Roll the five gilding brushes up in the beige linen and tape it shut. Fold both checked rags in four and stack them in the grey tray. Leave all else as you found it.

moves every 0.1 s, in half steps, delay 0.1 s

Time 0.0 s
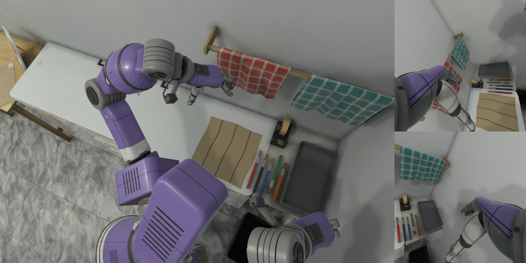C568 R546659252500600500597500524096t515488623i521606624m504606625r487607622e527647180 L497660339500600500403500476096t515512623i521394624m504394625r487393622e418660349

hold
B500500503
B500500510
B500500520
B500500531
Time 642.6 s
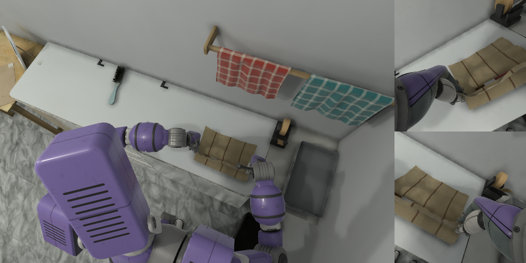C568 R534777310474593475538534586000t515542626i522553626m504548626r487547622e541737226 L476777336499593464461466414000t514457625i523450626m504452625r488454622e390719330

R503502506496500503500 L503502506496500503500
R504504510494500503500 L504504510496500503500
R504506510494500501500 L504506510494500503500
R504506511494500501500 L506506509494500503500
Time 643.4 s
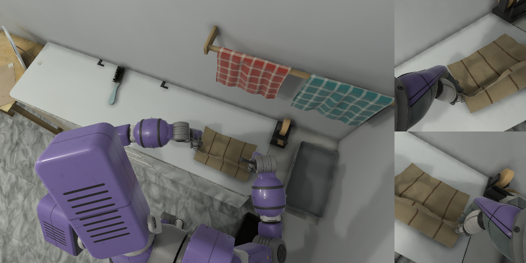C568 R535780313471590468537541583000t515542626i522553626m504548626r487547622e541737233 L477780339495590457463459417000t514456625i523450626m504452625r488454622e394719331

R506508509496500501500 L504508510496500501500
R505510507496500501500 L503510508496500501500
R503510508496500501500 L503510508496500503500
R501510508496500501500 L503512506
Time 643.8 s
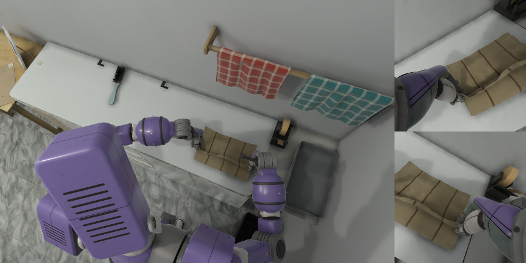C568 R536782315469589465537545582000t515542626i522553626m504548626r487547622e540737237 L478782341494589454464455418000t514456625i523450626m504452625r488454622e397720331

R503512506 L503512506498500500500
R503512506498500502500 L501512506496500501500
R503510506 L501510504
R503508504498500500500 L503510504
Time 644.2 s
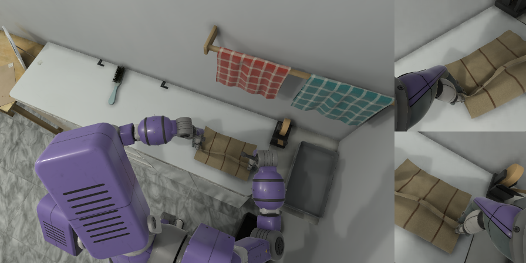C568 R536784316468588464536546581000t515542626i522553626m504548626r487547622e540737239 L478784342494588452464453419000t514456625i523450626m504452625r488454622e398720331

R502506502 L502508502500500502500
R500504500
L498500502500500500500
hold
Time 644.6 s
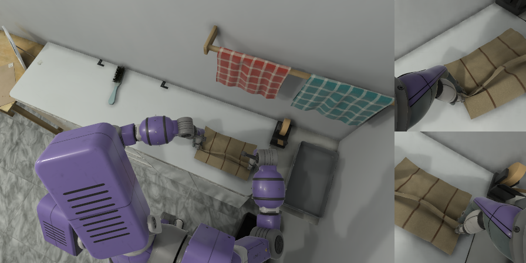C568 R537785316468587463536547581000t515542626i522553626m504548626r487547622e539737240 L479785342493588452464453419000t514456625i523450626m504452625r488454622e399721331

hold
hold
hold
hold
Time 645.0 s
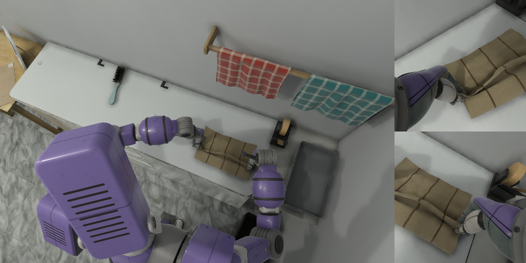C568 R537785316468587463536547581000t515542626i522553626m504548626r487547622e539737240 L479785342493588452464453419000t514456625i523450626m504452625r488454622e399721331

hold
hold
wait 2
L500500498
R500502500504500497500 L500502498504500497500
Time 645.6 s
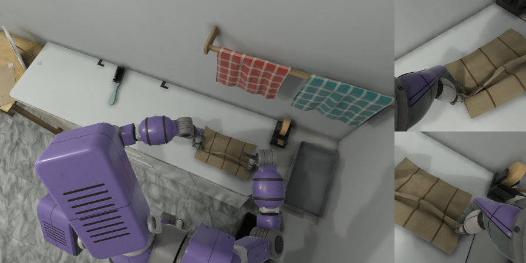C568 R537785316468587463536547581000t515542626i522553626m504548626r487547622e539737240 L479785342493588452464453419000t514456625i523450626m504452625r488454622e399721331

R500504498506500497500 L500504498506500497500
R497502496508500497500 L499504496508500497500
R500502498510500496500 L499502496508500497500
R500504498508500497500 L499502496508500497500
